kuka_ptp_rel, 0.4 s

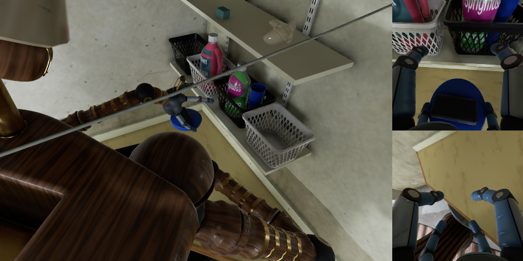R joints 75 57 -122 128 -134 53 -13, 505 -85 380, 27 53 -81, -17 -80 -58, 94, tips 0 -57 179, 57 0 179, 0 57 179, -56 0 179. L joints 36 49 -77 102 -144 54 -28, 819 -57 560, 62 -55 -56, -17 -79 59, 195, tips 0 109 178, 101 0 182, 3 -118 174, -117 3 174. Torso joints 764. Camera -179 -361 1395, 69 20 -69, 30 -95 2

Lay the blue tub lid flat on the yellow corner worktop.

R: GRIP(93.8)
L: PTP_REL {A1 1.18, A2 -1.57, A3 -1.60, A4 -11.34, A5 2.96, A6 -10.14, A7 -7.38}
L: GRIP(191.5)
